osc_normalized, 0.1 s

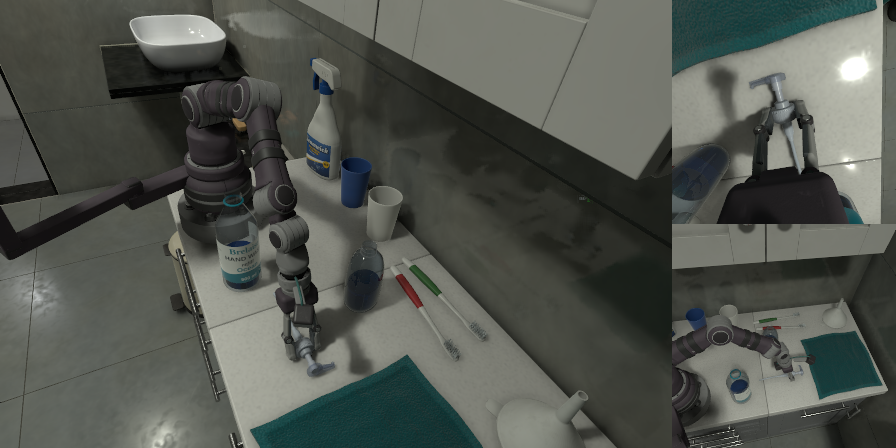R 355 -113 21, 24 -9 -97, -36 -93 0, 27. Camera 597 -366 542, -48 61 -63, 75 66 7

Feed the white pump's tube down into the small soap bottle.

[0.003, -0.001, 0.039, -0.022, -0.046, -0.007, 0.68]
